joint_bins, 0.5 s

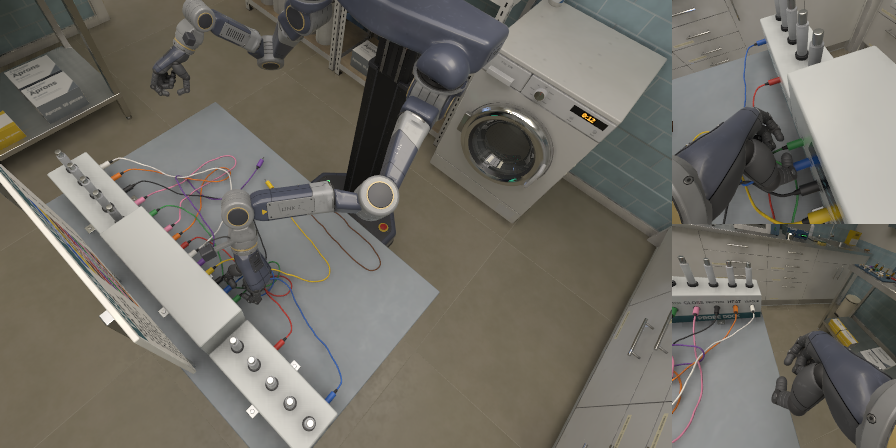R joints 87 38 -52 114 45 -88 34, 441 -400 131, 24 35 -91, 82 -58 0, 10, tips 17 29 107, 17 65 108, 7 44 74, -10 41 66, -21 39 60. L joints 10 76 -75 47 39 -90 138, 692 166 70, 41 -20 -89, 6 -97 25, 10, tips 18 -29 106, 18 -65 108, 6 -43 74, -10 -40 66, -21 -40 59. Torso joints 577. Base. Camera 804 471 982, -41 -26 -88, -68 73 10

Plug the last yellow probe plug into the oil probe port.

128 129 128 128 128 128 128 27 128 128 128 128 128 128 128 128 128 128 128 128 128 128 128 163 118 111 215 123 125 104 26 128 128 128 128 128 128 128 128 128 128 128 128 128 128 128 127 128 128 128
